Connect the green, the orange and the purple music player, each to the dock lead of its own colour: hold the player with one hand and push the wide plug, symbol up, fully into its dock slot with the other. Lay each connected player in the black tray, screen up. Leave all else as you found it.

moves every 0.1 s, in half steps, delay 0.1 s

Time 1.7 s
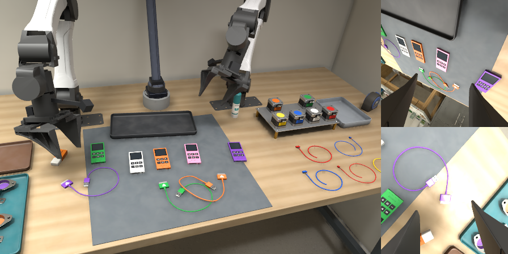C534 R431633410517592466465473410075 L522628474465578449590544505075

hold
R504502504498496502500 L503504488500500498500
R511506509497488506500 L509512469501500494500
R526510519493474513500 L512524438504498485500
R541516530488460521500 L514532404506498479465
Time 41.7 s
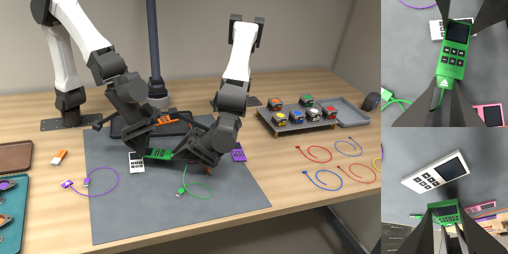C534 R479645432562578492517497599039 L494646428443582506510500600025

R510480497497498494500 L493498507500502500500
R475502507503504510500 L518510496499496492500
R467510510505506513500 L525512491499496490500
R471512509505504513500 L527512491499496490500
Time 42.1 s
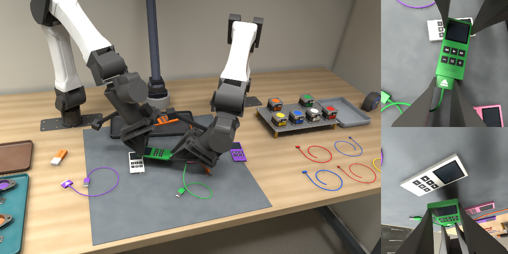C534 R477645433560580493518496598039 L494647428445583506510499600025

R492504503502502504500 L512502497500498496500
R510494495498500496500 L498496502500500500500
R513494493497500494500 L498496502500502500500
hold
hold
L500496500
L498496500498500500515
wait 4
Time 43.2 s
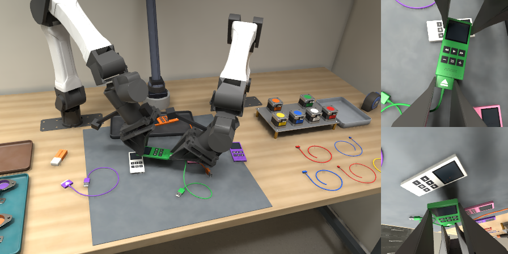C534 R477645433560580493517496598039 L494647428445583506509499600031

L500496500
R507494493 L502494500
R502494496 L506486499498502500500
R492494503 L514476499496504498500
R482496524500504502500 L530468503489510491500
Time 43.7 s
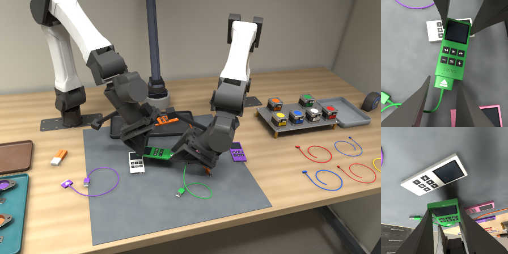C534 R477645433560580493517496598039 L495646428445583506509499600040

R475498549505510506500 L545470509482518484500
R477500583509518513500 L557486524473530475500
R480502613512522517500 L564502535469540469500
R476502629512526519500 L569510545464546464500
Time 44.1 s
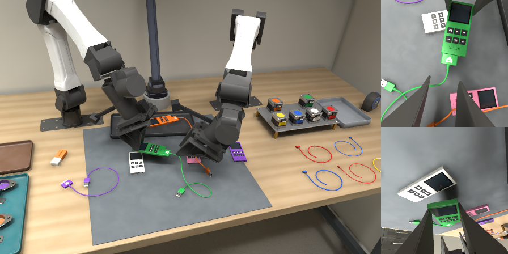C534 R473645440557582492523494597039 L501643430452588504519507598040

R464504633510530519500 L572512549464548462516
R452502630506536515500 L571512545464548462500
R443502627499538510500 L571512539464548462500
R436506615494540501500 L570510537462548462500
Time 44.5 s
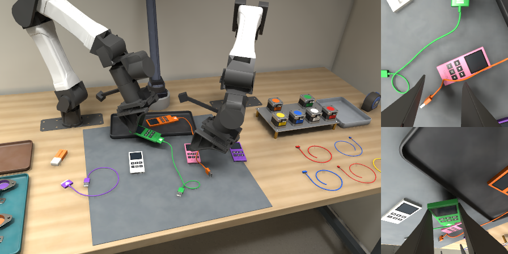C534 R469645463545588489540491591039 L513645437472596495549519585056

R432512602491540491500 L570508537462548462500
R441516573490534485500 L573506540462548460500
R459514547492524485500 L571506543462548460500
R478508522495514488500 L571510543462548460500
